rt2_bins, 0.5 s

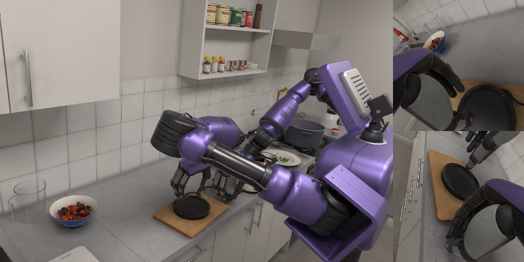R 590 18 46, 1 0 -100, 50 87 1, 32, tips 27 52 217, 37 110 220, 7 111 219, -22 105 213, -48 109 191. L 657 253 128, 1 2 -100, -65 -76 -2, 55, tips 27 -41 218, 36 -123 219, 7 -123 219, -21 -123 213, -48 -127 191. Camera -146 1219 875, 60 -72 -34, -74 -66 10

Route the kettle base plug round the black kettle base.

0 128 128 128 128 128 128 182 128 117 129 128 140 129 128 136 129 128 141 128 128 141 128 139 112 126 125 129 67 195 128 123 128 128 134 128 128 134 128 127 135 128 128 135 128
